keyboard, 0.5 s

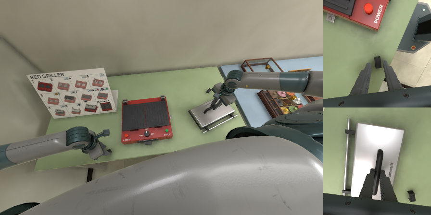R 342 709 401, 0 100 0, -44 0 90, 16. L -315 726 129, 0 100 0, 59 0 -81, 34. Base. Camera 780, 0 87 49, 100 0 0

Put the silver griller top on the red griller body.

R> a42 r73 s4 q15 x15
